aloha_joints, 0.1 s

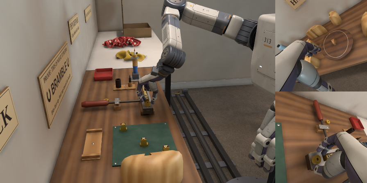R joints 113 35 -125 114 -111 86 -50, 530 -215 80, 0 0 -100, 63 -78 0, 31, tips 15 24 124, 24 70 125, 6 69 125, -10 40 66, -21 39 59. L joints 55 72 -18 113 74 -97 28, 490 400 271, 0 0 -100, -100 0 0, 96, tips 15 12 123, 21 -106 124, 4 -106 125, -13 -107 122, -28 -104 102. Torso joints 593. Base. Camera 818 654 539, -25 -87 -42, -96 29 -3
[0.960, 1.251, -0.323, 1.970, 1.293, -1.693, 0.484, 1.00, 0.015, 0.012, 0.123, 0.021, -0.106, 0.124, 0.004, -0.106, 0.125, -0.013, -0.107, 0.122, -0.028, -0.104, 0.102, 1.969, 0.619, -2.182, 1.989, -1.941, 1.499, -0.870, 0.32, 0.015, 0.024, 0.124, 0.024, 0.070, 0.125, 0.006, 0.069, 0.125, -0.010, 0.040, 0.066, -0.021, 0.039, 0.059, 0.593, 0.000, 0.000, 0.000]

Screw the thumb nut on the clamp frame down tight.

[0.959, 1.251, -0.324, 1.972, 1.291, -1.693, 0.485, 1.00, 0.015, 0.012, 0.123, 0.021, -0.106, 0.124, 0.004, -0.106, 0.125, -0.013, -0.107, 0.122, -0.028, -0.104, 0.102, 1.968, 0.817, -2.208, 2.113, -2.201, 1.205, -1.342, 0.22, 0.015, 0.029, 0.124, 0.024, 0.065, 0.125, 0.006, 0.065, 0.125, -0.010, 0.040, 0.066, -0.021, 0.039, 0.059, 0.593, 0.000, 0.000, 0.000]
